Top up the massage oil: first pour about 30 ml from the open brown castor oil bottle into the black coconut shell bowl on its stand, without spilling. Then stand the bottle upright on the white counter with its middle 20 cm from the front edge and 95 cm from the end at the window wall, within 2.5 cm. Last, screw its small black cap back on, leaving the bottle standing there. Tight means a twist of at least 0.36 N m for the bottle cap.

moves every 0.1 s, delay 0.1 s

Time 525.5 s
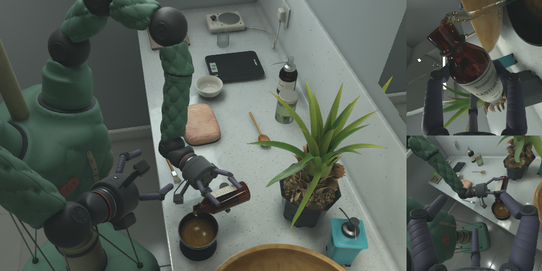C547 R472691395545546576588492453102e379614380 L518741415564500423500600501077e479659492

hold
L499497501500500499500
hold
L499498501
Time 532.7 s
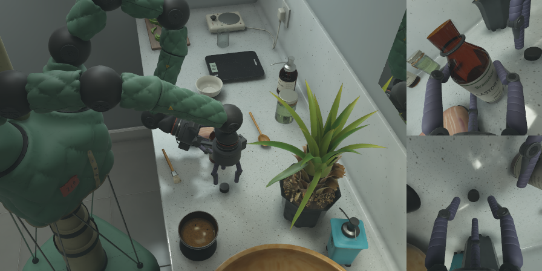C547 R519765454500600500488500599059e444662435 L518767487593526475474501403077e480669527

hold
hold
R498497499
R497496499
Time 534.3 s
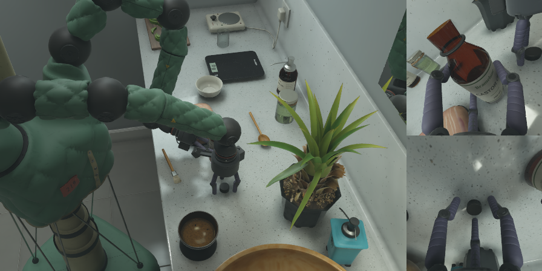C547 R518778454500600500488500599059e446670435 L518767487593526475474501403077e480669527

R498499500
R498499500500500500460
R498499500500500500460
R498498499500500500460
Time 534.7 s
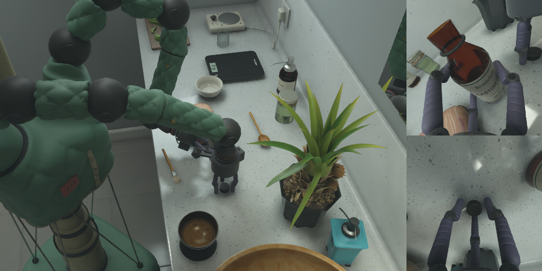C547 R518778454500600500488500599037e446671435 L518767487593526475474501403077e480669527

R499498499500500500470
hold
hold
hold
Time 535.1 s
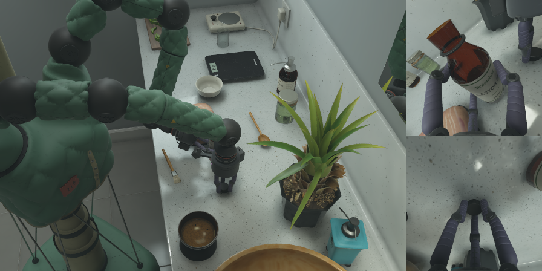C547 R518778454500600500488500599029e446671435 L518767487593526475474501403077e480669527

R498488501500499499500
R498476502500497499500
R498460504500491500500
R497450507500486501500
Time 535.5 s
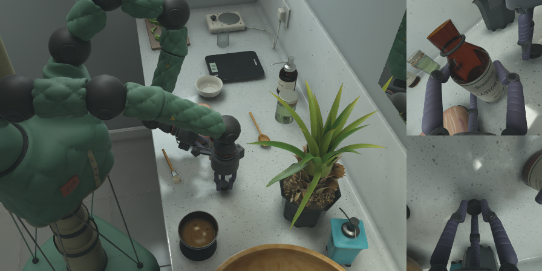C547 R518774454500600500486500599029e446668435 L518767487593526475474501403077e480669527

R497443512500482501500
R496441517500480500500
R495442524500478500500
R494444529500478500500
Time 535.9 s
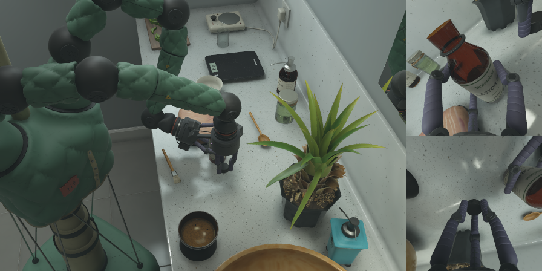C547 R518756458500600500466500594029e443656437 L518767487593526475474501403077e480669527

R493449536500478501500
R493454542500478500500
R493465547500479500500
R492477549501480500500
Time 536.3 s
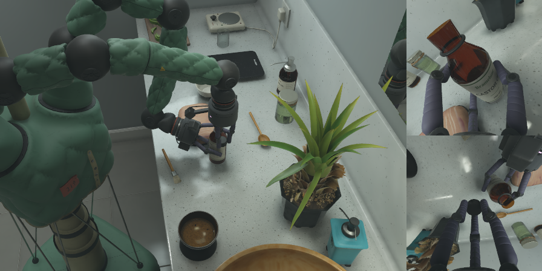C547 R516740471500600500443500582029e439647443 L518767487593526475474501403077e480669527

R493494542501483501500
R494506532501484500500
R496509519500471500500
R497505508500454500500
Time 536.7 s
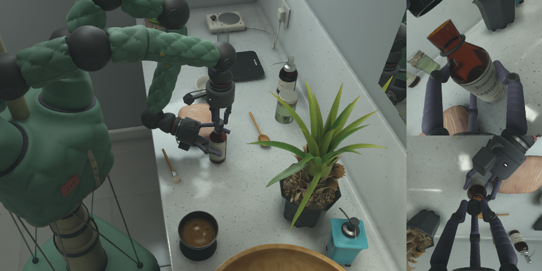C547 R514738484500600500427500568029e438647451 L518767487593526475474501403077e480669527

R498500502500440500500
R498498500500434500500
R498498500500432500500
R498498500500432500500
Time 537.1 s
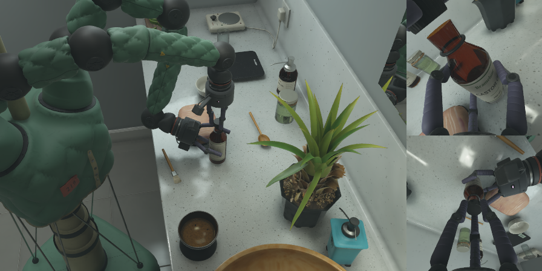C547 R514739486500600500400500508029e438648453 L518767487593526475474501403077e480669527

R498499499500432500500
R499498499500432500500
R499498499500432500500
R499498500500432500500
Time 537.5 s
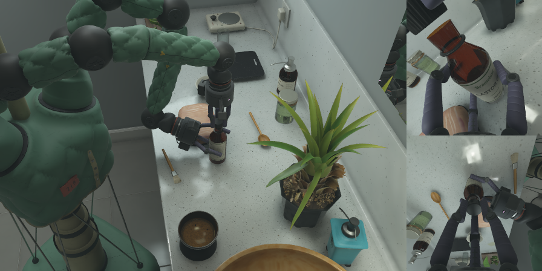C547 R514739486499600500425499434029e438648453 L518767487593526475474501403077e480669527

R498498500501432500500
R498499500501436500500
R498499499500454500500
R498499499500475499500
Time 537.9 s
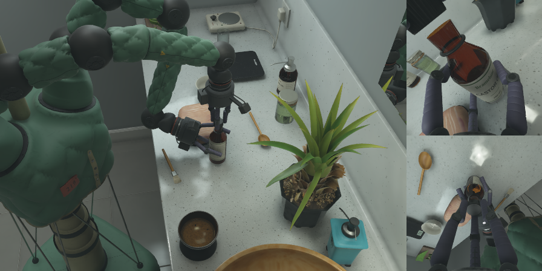C547 R514739486500600500491500400029e438647453 L518767487593526475474501403077e480669527

hold
R498498500
hold
hold
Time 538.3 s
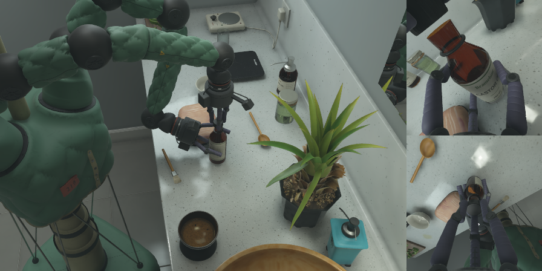C547 R514739486500600500505500400029e438647453 L518767487593526475474501403077e480669527

R500498500
R501499499500500500500
R500500499
R499502499
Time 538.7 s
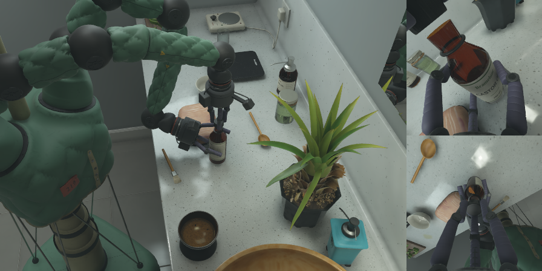C547 R514739486500600500505500400029e438647453 L518767487593526475474501403077e480669527

R498504500
R498506500
R498507500
R498508499
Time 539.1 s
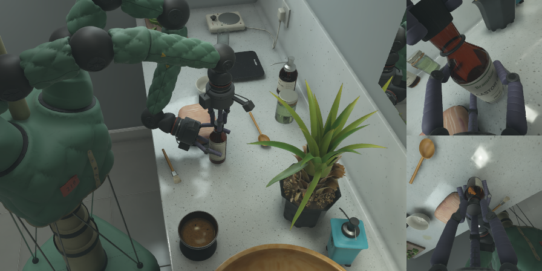C547 R514741486500600500505500400029e439648453 L518767487593526475474501403077e480669527

hold
hold
R499500500
hold
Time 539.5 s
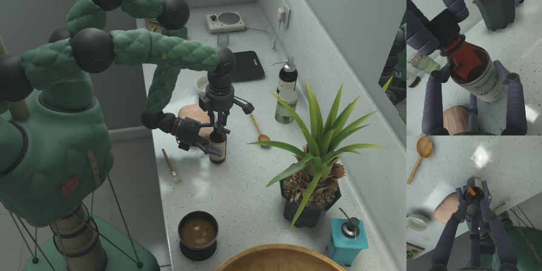C547 R514743485500600500505500400029e439649453 L518767487593526475474501403077e480669527

hold
R499500500500523500500
R499500500500545500500
R499500500500563500500
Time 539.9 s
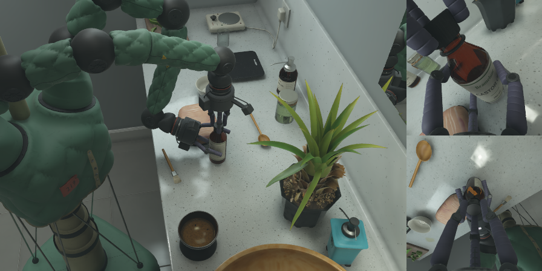C547 R514743486500600500493500400029e439650453 L518767487593526475474501403077e480669527

R499501500500569499500
R499501500500571499500
R499501500500571500500
R499501500500571500500
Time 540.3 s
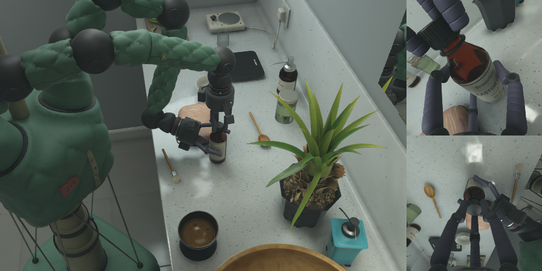C547 R514743486500600500425500434029e439650453 L518767487593526475474501403077e480669527

R499501500500571500500
R499501500500571499500
R499501499500571499500
R499501499500571500500
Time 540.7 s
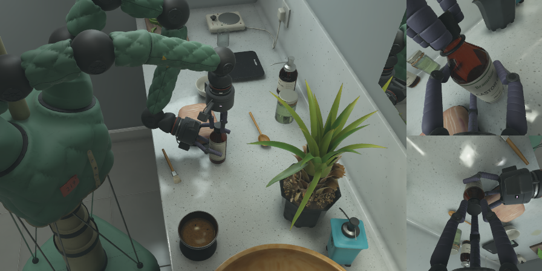C547 R514743486500600500401500510029e439651453 L518767487593526475474501403077e480669527

R499501499500571500500
R499501500500572500500
R498501500500572499500
R498501500500571499500
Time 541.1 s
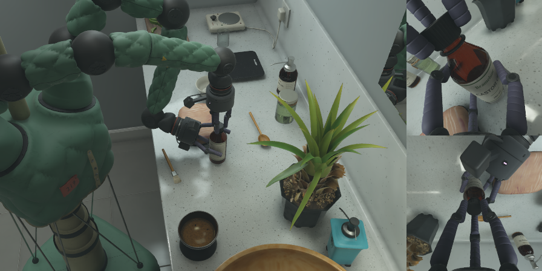C547 R514743486499600500440500580029e439651453 L518767487593526475474501403077e480669527

R498501500500571499500
R499501500501571500500
R499501500501571500500
R499501499501571500500
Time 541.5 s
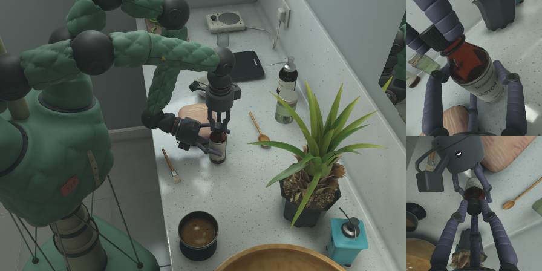C547 R514743486500600500517500599029e439651453 L518767487593526475474501403077e480669527

R499501500500571499500
R498501500500571499500
R499501500500571499500
R499501500501571499500
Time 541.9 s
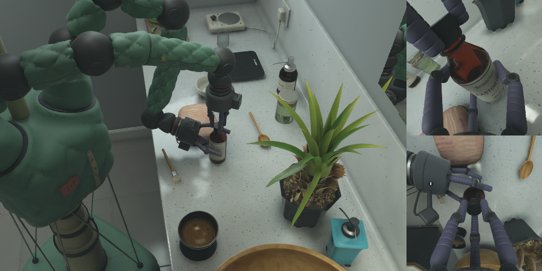C547 R514743486500600499584501555029e439652453 L518767487593526475474501403077e480669527

R499501500501569499500
R499501500500558499500
R499501500500545499500
R499501500500534499500
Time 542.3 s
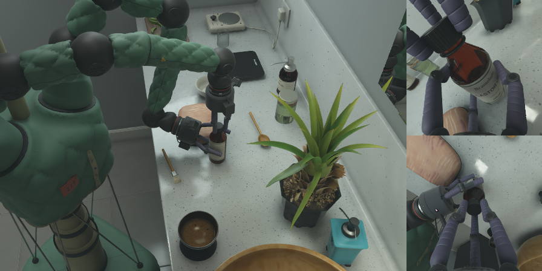C547 R514743486500600500599500488029e438652453 L519766487592526472470501404077e480669528

R499501499500526499500
R500501498500517499500 L495500499499497500490
L495500500499497500490
L495500500499496500490
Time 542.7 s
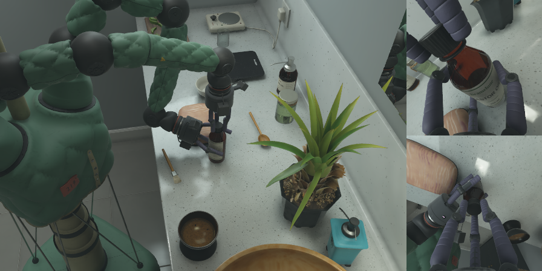C547 R514743486500600500594500466029e438652453 L519766487593526472471502404075e480668528

hold
hold
hold
hold
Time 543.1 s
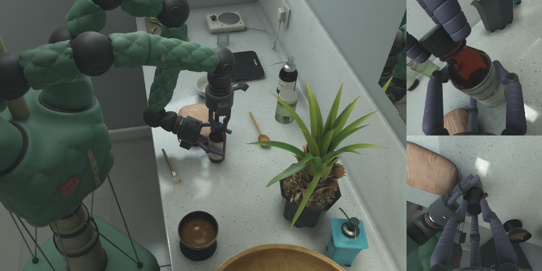C547 R514743486499600500593501464029e438652453 L519766487593526472471502404075e480668528

hold
R500501498500504499521 L494500500499496500519
hold
hold
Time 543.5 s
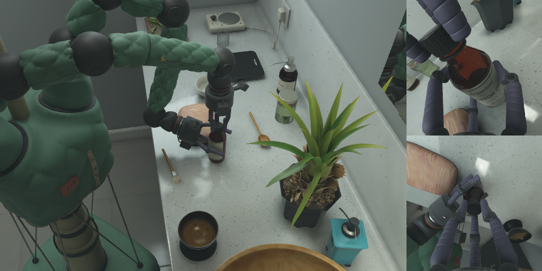C547 R514743486499600500593501464029e438652453 L519766487593526473471502404075e480668528

hold
L496500499499497500500
hold
hold
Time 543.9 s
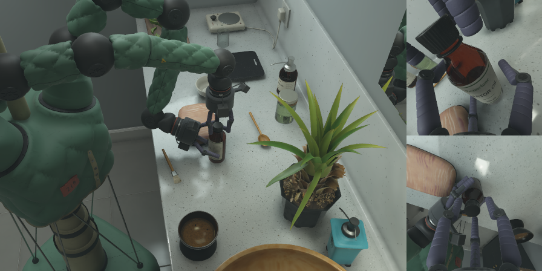C547 R514744485500600500592500462050e438652453 L518767487593526475474501404094e480669527

hold
R498492500 L496494501
R498481499e499500501 L490489503e501494505
R496468499501501497500e493478496 L483482505
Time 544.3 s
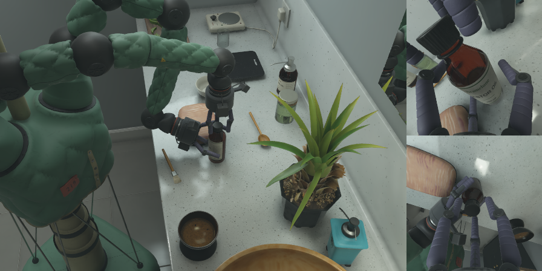C547 R514743485500600500592500461050e438652453 L518766487593526475474501403094e480669527

R493458498503500492500 L476475508
R489454497505500486506 L469470510500500501500
R486455495506500482500 L464466513501500503500
R482460493507500480518 L461465515502500507500
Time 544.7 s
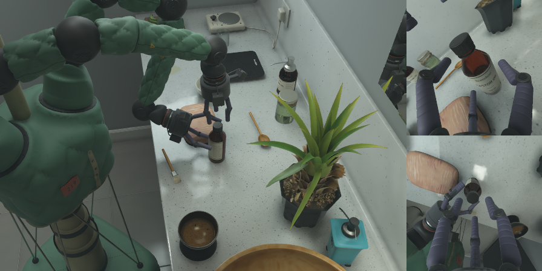C547 R513730485510599504592492461050e433640450 L510758490593527475474500403094e478664530

R478465492507500479500 L460465517503500511500
R474469491507500479515 L461466518504500513500
R471473491507500479500 L462468517504500514500
R471477492506500482517 L466472516503500512500
